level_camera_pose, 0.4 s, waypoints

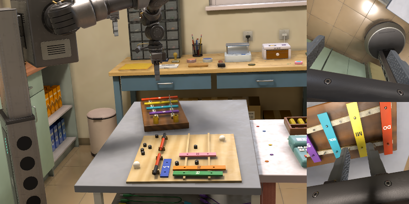R -10 439 1999, 0 100 0, -7 0 100, 29. L -218 258 2342, 0 100 0, 13 0 -99, 110. Base. Camera 1413, -2 27 96, 100 7 0
R497610750500600500493500600029 L446565835500600500513500401110 B500500500

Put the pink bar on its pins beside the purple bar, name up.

R502613730500600500538500593037 L446564835
